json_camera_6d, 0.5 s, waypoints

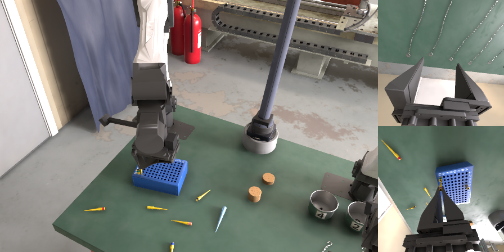R -119 97 874, 1 76 65, 26 -63 73, 6. L 288 282 602, 3 74 67, 86 31 -39, 75. Camera 730, 0 -75 -66
{"right": {"position": [-0.119, 0.097, 0.874], "rotation": [-0.964, -0.162, 0.209, 0.264, -0.629, 0.731], "gripper": 0.006}, "left": {"position": [0.288, 0.282, 0.602], "rotation": [0.501, -0.589, 0.634, 0.865, 0.314, -0.392], "gripper": 0.075}}

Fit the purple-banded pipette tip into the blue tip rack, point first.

{"right": {"position": [-0.119, 0.114, 0.889], "rotation": [-0.964, -0.165, 0.207, 0.264, -0.638, 0.723], "gripper": 0.005}, "left": {"position": [0.288, 0.282, 0.602], "rotation": [0.501, -0.589, 0.634, 0.865, 0.314, -0.392], "gripper": 0.075}}
